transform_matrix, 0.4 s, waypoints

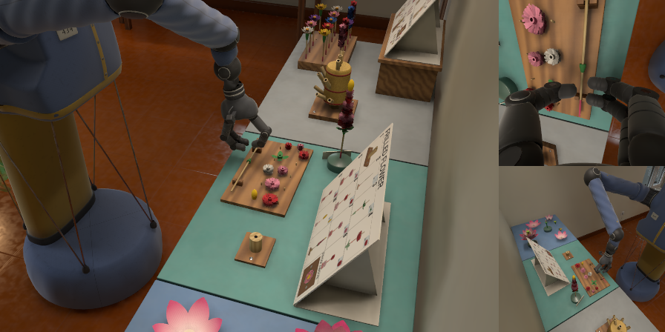R 689 40 58, 26 2 -97, -96 -6 -26, 15, tips 0 -20 159, 15 18 160, -15 18 160. Camera 1182 -1127 981, -31 72 -62, 92 40 1
matrix: 0.059 -0.964 0.261 0.689 -0.998 -0.057 0.016 0.040 -0.001 -0.261 -0.965 0.058; gripper: 0.015; thumb: 0.000 -0.020 0.159; index: 0.015 0.018 0.160; middle: -0.015 0.018 0.160

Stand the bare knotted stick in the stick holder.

matrix: 0.059 -0.964 0.260 0.690 -0.998 -0.057 0.016 0.040 0.000 -0.261 -0.965 0.054; index: 0.015 0.019 0.160; middle: -0.015 0.019 0.160
